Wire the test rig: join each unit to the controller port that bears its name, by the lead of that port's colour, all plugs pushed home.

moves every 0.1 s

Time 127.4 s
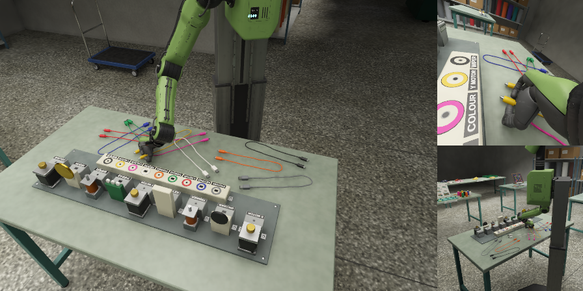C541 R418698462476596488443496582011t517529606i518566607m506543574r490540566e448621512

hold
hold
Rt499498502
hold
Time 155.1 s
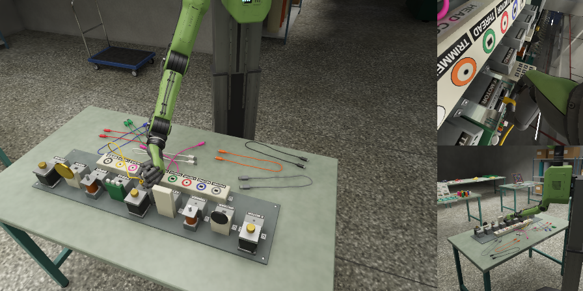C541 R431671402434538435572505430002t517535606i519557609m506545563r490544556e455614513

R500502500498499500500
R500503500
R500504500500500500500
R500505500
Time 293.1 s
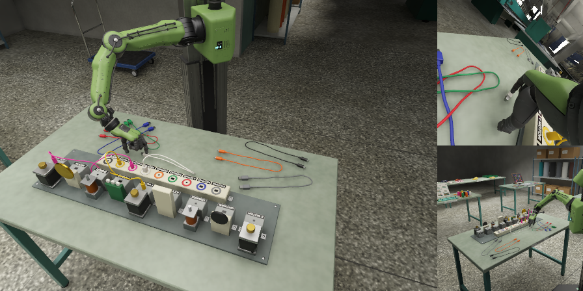C541 R410691466507599488599491486049t515503624i515590626m506543574r490540566e391600526

R502501504502499500500
R502501504502499500500i500500499
R502501504502499500500
R502501504501498500500
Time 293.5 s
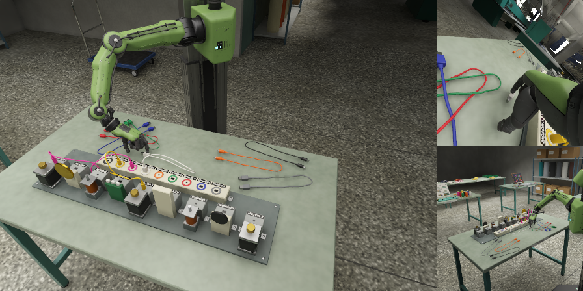C541 R410691468509599491599490487049t515503624i515590625m506543574r490540566e392600526

R502500504501498500500
R502500504501499500500
R501501503502499500500i500500501
R501501504
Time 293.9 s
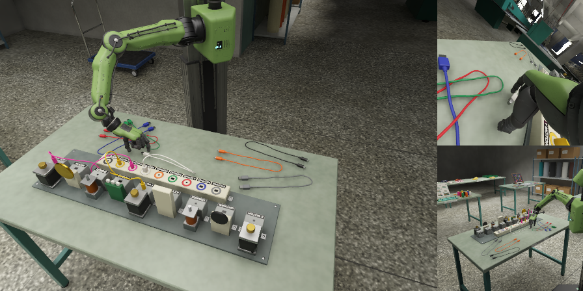C541 R411691470509599493599490489049t515503624i515590625m506543574r490540566e392599525

R502500503501499500500
R502499504502499499500
R502498504502498499500
R502497504502498499500
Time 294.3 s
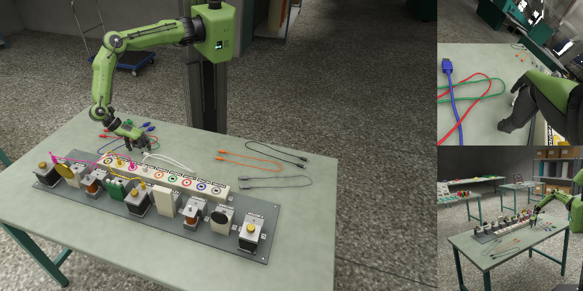C541 R412691471510599496599490491049t515503624i515590626m506543574r490540566e392599525

hold
R500499501501499500500
hold
hold
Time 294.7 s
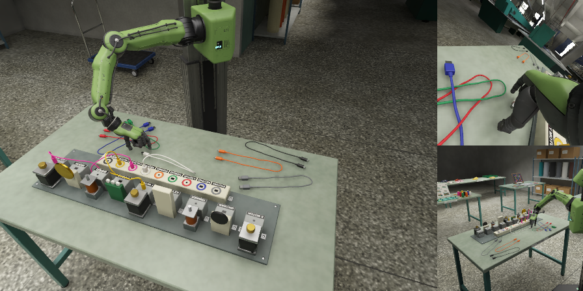C541 R412691472510599497599489492049t515503624i515590626m506543574r490540566e393599524

R499498496499501500500
R497495492497502500500
R495495489496503501500
R494498488495503502500
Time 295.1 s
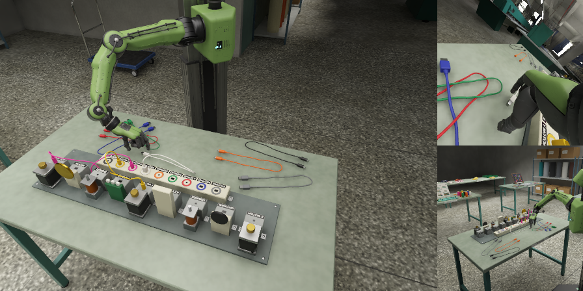C541 R411689469510599493599490490049t515503624i515590626m506543574r490540566e392599525

R496501491495503502500
R498504495496503501500
R499506499497502501500
R500505500
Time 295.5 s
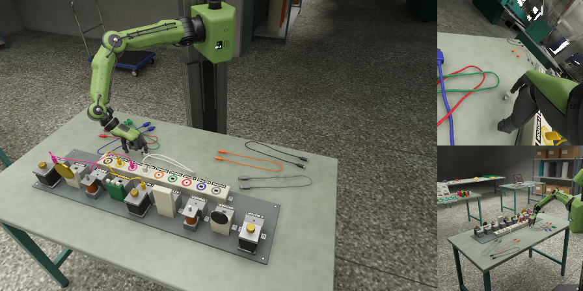C541 R409691466507599487599491487049t515503624i515590626m506543574r490540566e391599526

R500503499499501501500
R499503498499501501500
R498503497499501501500
R498502496498501501500i501498500
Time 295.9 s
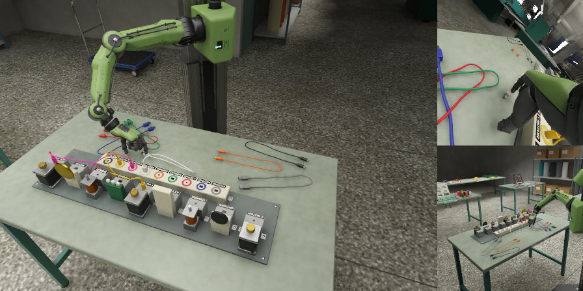C541 R409691465506599485599491486050t515503624i514592625m506543574r490540566e391600527

R498502495498502501500
R498502495498502501500i501497500
R498502496498502502500i500496500
R498503495498501502500
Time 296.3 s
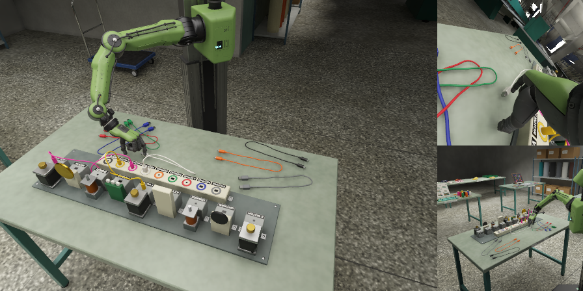C541 R408691463505598482598492484050t515503624i515592625m506543574r490540566e390600527

R497502495498502502500
R497500495
R498496495i500501500
R499493496
